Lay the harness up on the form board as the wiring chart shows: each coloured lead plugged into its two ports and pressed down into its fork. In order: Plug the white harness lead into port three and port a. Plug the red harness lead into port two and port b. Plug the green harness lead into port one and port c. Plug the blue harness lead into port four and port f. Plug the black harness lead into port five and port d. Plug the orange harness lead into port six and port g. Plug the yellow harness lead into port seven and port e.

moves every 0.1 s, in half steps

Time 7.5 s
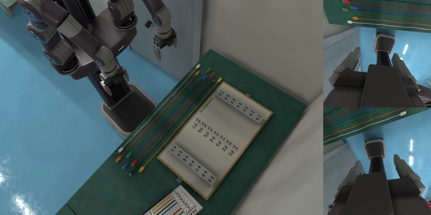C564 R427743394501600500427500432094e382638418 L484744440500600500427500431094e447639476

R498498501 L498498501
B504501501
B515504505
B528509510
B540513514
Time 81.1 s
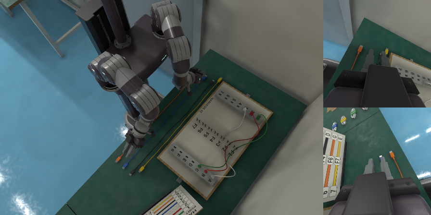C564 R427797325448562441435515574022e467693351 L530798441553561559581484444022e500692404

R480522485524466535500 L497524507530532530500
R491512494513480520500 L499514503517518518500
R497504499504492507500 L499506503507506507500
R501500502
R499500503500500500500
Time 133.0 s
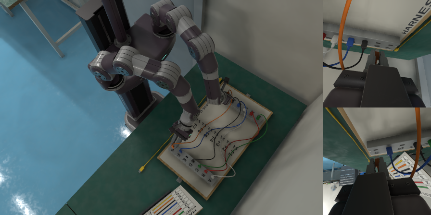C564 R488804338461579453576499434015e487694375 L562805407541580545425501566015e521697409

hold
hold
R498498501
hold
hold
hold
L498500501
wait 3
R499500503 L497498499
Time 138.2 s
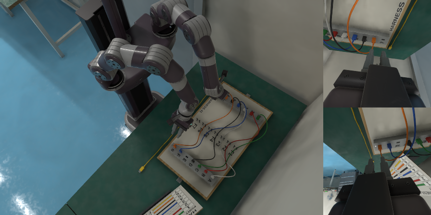C564 R491786347470588464579501438022e481675379 L553788404532588534428499569022e517678413

R445446487500456536500 L498446557535544505500
R438460477508436548500 L502462564546562515500
R438474472516424556500 L502474559553574525500
R444484468525418558500 L498484550554580533500
R450492466531418556500 L495492539553578539500
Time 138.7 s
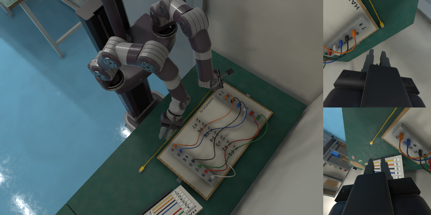C564 R475779340460578452589546502022e477669379 L553780419542578547488454588022e514672416

R450498466534422557500 L495498535552576542500
R449502464535422559500 L495502535552576545500
R451508463535422559500 L495508535552574545500
R451516463536424560500 L496516537552572545500
R450528462536426560500 L497526536553570546500
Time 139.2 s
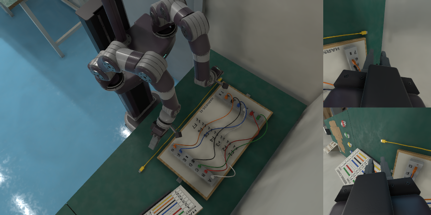C564 R462782330456572446526568568022e476672370 L552783428546571553563432537022e515674414

R450538462539426561500 L498536533554570548500
R451546463539426561500 L498546533553570549500
R454550464537428562500 L499548530553568549500
R459548468538430564500 L502546525554566551500
R467544472537434562500 L503544519552562549500
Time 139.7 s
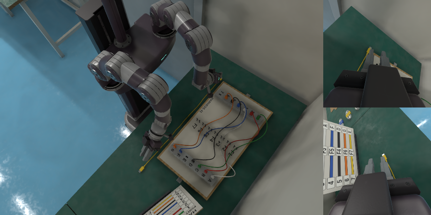C564 R450795319453566441443528577022e475687357 L553796436550565557586472457022e519688410

R477536480531446549500 L503536515544550540500
R485526486523460538500 L503524508533538531500
R491514494515476522500 L502514503517522518500
R496506498506490508500 L499506503506508508500
R498502501
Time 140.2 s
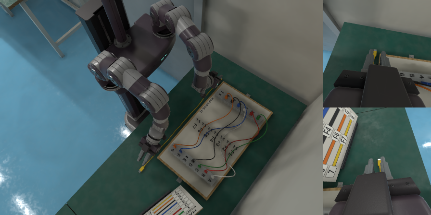C564 R447800316453563439421500561022e475695352 L553801437551563558575501434022e520696408

L499500503
R499498503500500500500
hold
R498500501
R496510498500502500500 L503510508
R493526493500504500500 L508526516
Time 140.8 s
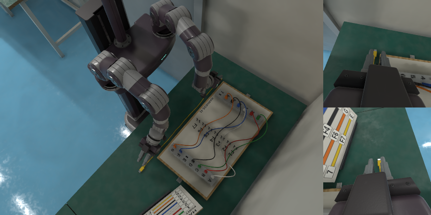C564 R447802316452563439421500562022e475696352 L554803438551563558575500434022e521696408

R489544491500506500500 L515546522
R487556487500506500500 L520558525
R488554489500506500500 L517556525497498499500
R490546492 L511548519
R495536496499502498500 L505536511
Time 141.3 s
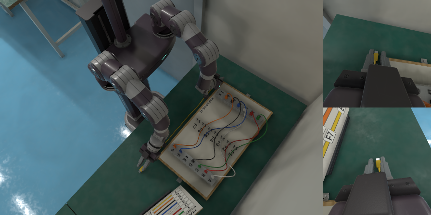C564 R444816312449563442425500566022e473710348 L558817444550564559576500435022e527710411

R496526501 L502526506
R498518501 L501520502
R500514500 L499516503
R498510501 L499510503
R498504501
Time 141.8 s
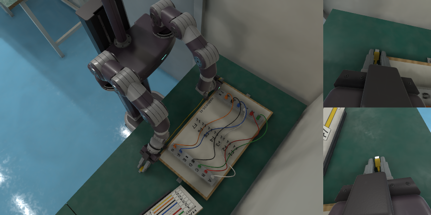C564 R443821312449563442425500566022e473716347 L559822444550564558576500435022e528716411

L500500500
hold
hold
R498498501500500500478 L498500501500500500478
hold
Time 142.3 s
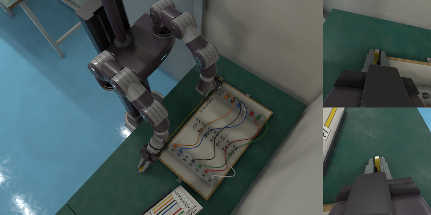C564 R443821312449563442425500566015e473716347 L559822444551564558576499435015e527716411

hold
hold
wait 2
R502490503 L497490499
R504478507 L495480496
R508460512 L492462496
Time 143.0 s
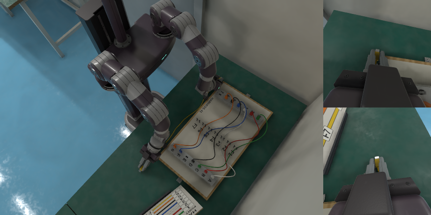C564 R444818313449563442425500566015e473714348 L558819443550564558576500435015e527714411

R511444517 L492442496
R515422519 L497422499
R519404521 L504406502502500499500
R528392524 L509392503
R541382528 L514382500
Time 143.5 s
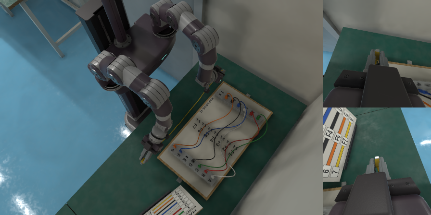C564 R451793318450564441424501565015e476691355 L559794442551564557575499434015e525692413

R552378530 L518380495
R559380530 L520380487503500501500
R567382524 L520382472
R570386518 L517386462
R565400514 L514398457
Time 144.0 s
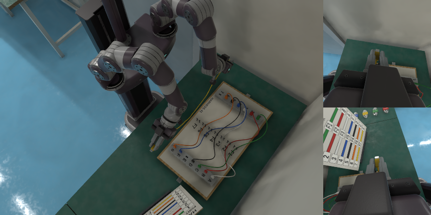C564 R468761325450564442425501566015e474664372 L564763435551564557575500433015e518664423

R554416509 L511414456
R544436504 L507436461
R533454502501500502500 L503454469
R519472499 L504472481
R509486499 L503486491
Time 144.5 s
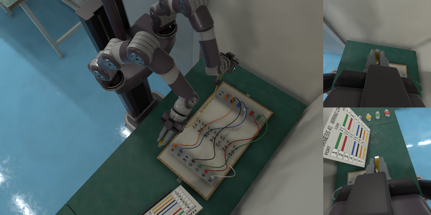C564 R477748326449564442425499566015e471656378 L566750426551564558575500434015e513656426

R504494499
hold
L498500501
hold
hold
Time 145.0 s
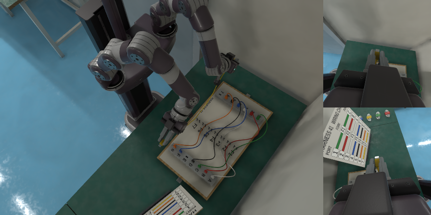C564 R478748326449564442425499566015e471656378 L566750426551564558575500434015e513656426

L498498501
hold
hold
hold
R497508502 L497506502
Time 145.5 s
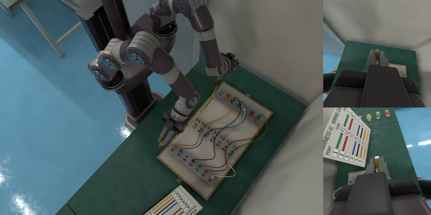C564 R478748326449564442425499566015e471656378 L566750426551564558575500434015e513656426

R497518502 L497516502
R498528501 L498526501
R498534501 L497534499
R497544502 L498544501
R497550502 L498550501
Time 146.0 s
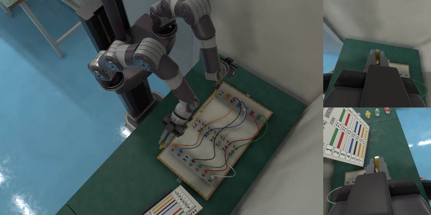C564 R478759326449563442425499566015e475662376 L566760426551563558575500434015e516662422

R499556503 L497556499
R501560504499502498500 L496560498497500499500
R504556502493508490500 L494554499491492494500
R508544502487516480500 L495544496482482483500
R524534493474534465500 L491536494469466468500
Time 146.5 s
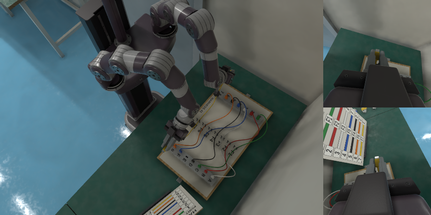C564 R480773326449564443433512573015e482673373 L565774425551564558581487443015e519673416

R541526482464552450500 L489526491455450455500
R553522471456564438500 L488522489445438448500
R560520467451570434500 L488522489440430444500
R556520472450572433500 L488522489439426442500
R545522481450574433500 L488522489439424442500
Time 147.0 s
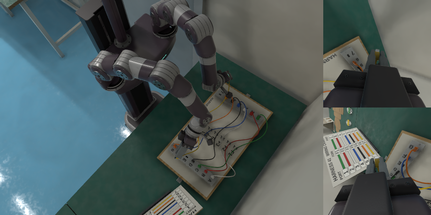C564 R494780318452569446510566575015e486684369 L562781422549568554572433520015e518678414

R528524495451574434500 L489524491440424444500
R513524505452576436500 L490526492442424443500
R507528510452578436500 L490528492442422443500
R507530510453580438500 L490530492441422446500
R507532510455580437500 L490534492441420446500
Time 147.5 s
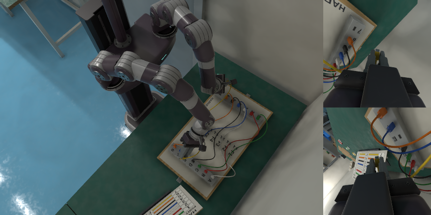C564 R499788319455573448583555505015e487691369 L560789419546573551493446584015e518683412

R507534510456580438500 L492536491442420447500e503526491
R505538511458578442500 L491536494446422449500e507526488
R505540511461574446500e503518498 L490538492450426454500e503532491
R508536512472558459500 L489538491462444465500
R509534513482538474500 L488534489474462476500
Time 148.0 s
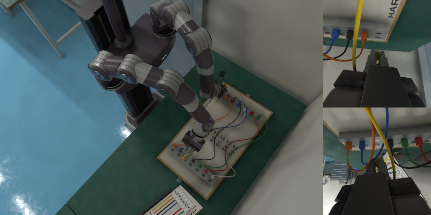C564 R501799322458577451579504438015e489698369 L557800416544576548428498569015e518691410

R510532515490520485500 L487532487487480487500
R511528517 L487526487495494496500
R509518513 L489518491
R503508508 L492510496
R501502504
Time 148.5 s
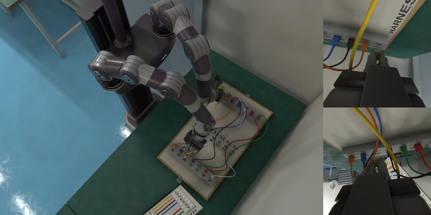C564 R503805325458577452575499434015e491704370 L555806414544576548424503565015e517697408

hold
hold
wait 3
R501500502 L497500499
R503502505497502499500 L495502496
R504504507 L494504494500498500500
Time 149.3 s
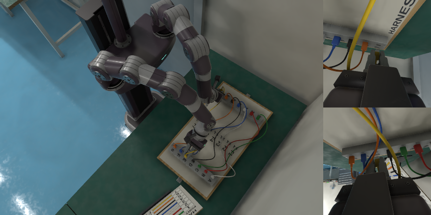C564 R504805325458577451575499434015e491705371 L554806413544576548424503565015e516698407

R506506508499500498500 L494506494
R504506507 L494506494
R503506505499500498500 L496504498498500501500
R499508503 L498506501
R498508501 L499508503
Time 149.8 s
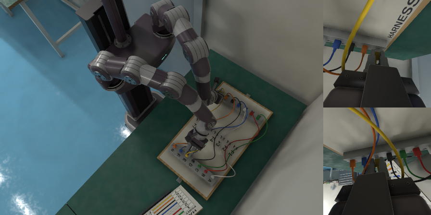C564 R505807326459577451575498434015e492707372 L553808412543576548423503564015e516700406

R498510501 L498510501
R498510501 L498510501
R498512501 L498510501
R498516501 L498514501
R498518501 L500516500
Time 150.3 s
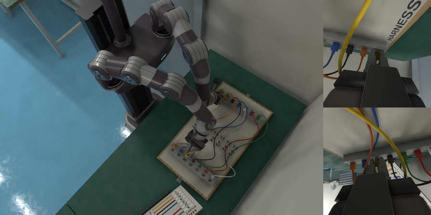C564 R505809327458576450575497434015e492710372 L553811412544576548424504564015e516702406

R498520501 L500518500
R498518501 L500516500
R498518501 L500516500
R497520499 L500518500
R497516499 L500514500
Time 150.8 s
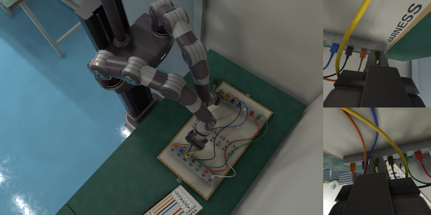C564 R505810327458575449575497434015e492712372 L553812412545575549424504564015e516704405

R497512499 L500510500
R497506499 L500504500
R498504501 L500502500
hold
R498502501
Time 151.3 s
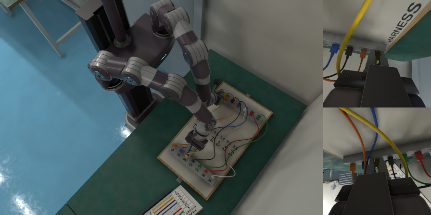C564 R505810326458576450575498434015e492711372 L553812412543576548423503564015e516703406

hold
hold
R498498501500500500500 L498498501500500500500
hold
hold
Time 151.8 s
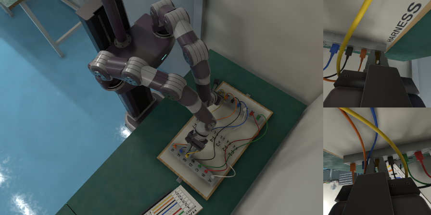C564 R505810326458576451575498434015e492710372 L553812412543576549423503564015e516703406

hold
R498498501500500500510 L498498501500500500510
R498498501500500500507 L498498501500500500507
hold
R498500501
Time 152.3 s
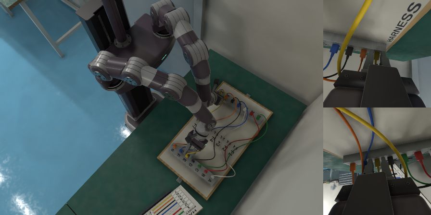C564 R505810326458577451575498434025e492710372 L553811412543576548423503564022e516703406

R499498503
R502492506502500496500 L495492496495500503500
R506484513507500493500 L489484491490500507500
R512472521514500488500 L478472486487500509500
R515458529517500486500 L473458482485500513500
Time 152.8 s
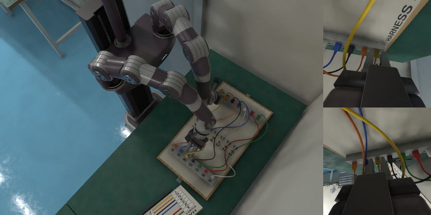C564 R507807329463581455575498434022e491704372 L551808410540581543423504564022e515697407

R508440526514502488500 L476440490487500513500
R499426520510502493500 L481426501492500510500
R487420513506500498500 L486422512
R472420509502496503500 L491422526503502501500
R441424502497492509500 L500426550511506498500
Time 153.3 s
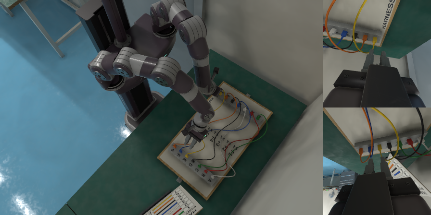C564 R505788334468586461576498435022e486683374 L547789410535586537424503565022e512676414

R411430493492490517500 L510432575518510495500
R394438490495486521500 L515440589522516497500
R387446494500480522500 L517446590521520503500
R389452500505478521500 L517452583520522508500
R394456504508476519500 L514456575518524512500
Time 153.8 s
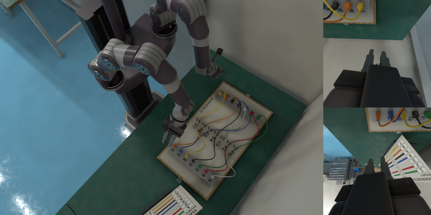C564 R478772332462580454585510448022e473664374 L551773432541580545436490576022e513662426

R400460505511476517500 L512460571515524514500
R408464507513478515500 L510464565513522513500
R422468507510482515500 L510470554511518509500
R438476505508486512500 L506476542510514508500
R458484502504490507500 L505482528508510504500
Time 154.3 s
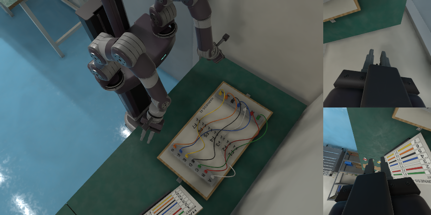C564 R456763334461580454591525467022e459653375 L554765448541579545453476585022e514653438

R474490501502494506500 L504490517505506504500
R487494502 L501494509
hold
hold
hold
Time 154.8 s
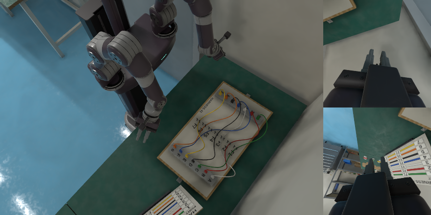C564 R452762334460579453591528470022e457652375 L555763450541579546456473586022e514652440

hold
hold
hold
hold
hold
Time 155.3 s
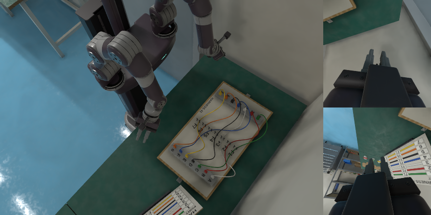C564 R452762334460579453591528470022e457652375 L554763450541579546456473586022e514652440

done
